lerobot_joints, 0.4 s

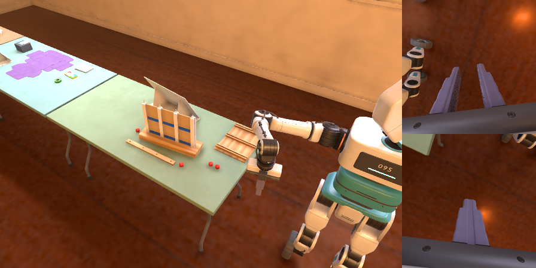R joints 107 69 -86 97 99 -109 15, 429 -401 363, 1 0 -100, -26 97 0, 0. L joints 116 68 -97 96 102 -106 -37, 431 398 362, 0 0 -100, 92 40 0, 32. Torso joints 394. Base. Camera 1175 -217 1334, -63 -40 -66, -54 84 1
{"right_j1.pos": 107.3, "right_j2.pos": 69.2, "right_j3.pos": -85.5, "right_j4.pos": 97.5, "right_j5.pos": 98.8, "right_j6.pos": -109.1, "right_j7.pos": 15.0, "right_grip.pos": 0, "left_j1.pos": 115.8, "left_j2.pos": 68.2, "left_j3.pos": -96.9, "left_j4.pos": 96.3, "left_j5.pos": 101.7, "left_j6.pos": -106.0, "left_j7.pos": -37.4, "left_grip.pos": 25, "t1.pos": 394.4, "forward.pos": 0.0, "left.pos": 0.0, "turn_left.pos": 0.0}

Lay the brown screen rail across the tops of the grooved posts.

{"right_j1.pos": 107.4, "right_j2.pos": 69.1, "right_j3.pos": -85.5, "right_j4.pos": 97.5, "right_j5.pos": 98.9, "right_j6.pos": -109.2, "right_j7.pos": 15.2, "right_grip.pos": 0, "left_j1.pos": 115.8, "left_j2.pos": 68.5, "left_j3.pos": -96.8, "left_j4.pos": 96.6, "left_j5.pos": 101.7, "left_j6.pos": -106.0, "left_j7.pos": -37.4, "left_grip.pos": 25, "t1.pos": 394.4, "forward.pos": 41.0, "left.pos": -1.1, "turn_left.pos": -3.9}
